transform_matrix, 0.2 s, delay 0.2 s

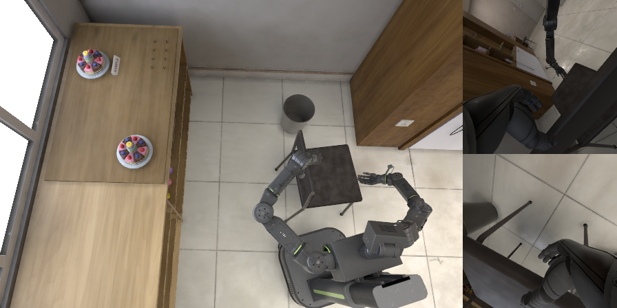R 459 -385 450, 51 86 0, 0 0 -100, 66, tips 12 0 104, 17 79 106, 4 79 105, -10 79 102, -23 80 90. L 538 39 844, 31 -4 -95, 14 99 0, 50, tips 13 -8 105, 18 -71 106, 3 -71 105, -10 -71 102, -23 -73 92. Base. Camera 145 605 2434, 32 -11 -94, -27 -96 2
right matrix: 0.863 0.003 0.505 0.459 -0.505 0.002 0.863 -0.385 0.002 -1.000 0.003 0.450; gripper: 0.066; thumb: 0.012 0.000 0.104; index: 0.017 0.079 0.106; middle: 0.004 0.079 0.105; ring: -0.010 0.079 0.102; little: -0.023 0.080 0.090
left matrix: -0.942 0.141 0.305 0.538 0.134 0.990 -0.043 0.039 -0.308 0.000 -0.951 0.844; gripper: 0.050; thumb: 0.013 -0.008 0.105; index: 0.018 -0.071 0.106; middle: 0.003 -0.071 0.105; ring: -0.010 -0.071 0.102; little: -0.023 -0.073 0.092
base: 0.000 0.000 0.000

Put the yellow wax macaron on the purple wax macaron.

right matrix: 0.863 0.003 0.506 0.459 -0.506 0.002 0.863 -0.386 0.002 -1.000 0.003 0.442; middle: 0.004 0.080 0.105; ring: -0.010 0.080 0.102
left matrix: -0.942 0.141 0.306 0.537 0.134 0.990 -0.043 0.039 -0.309 0.000 -0.951 0.838; gripper: 0.049
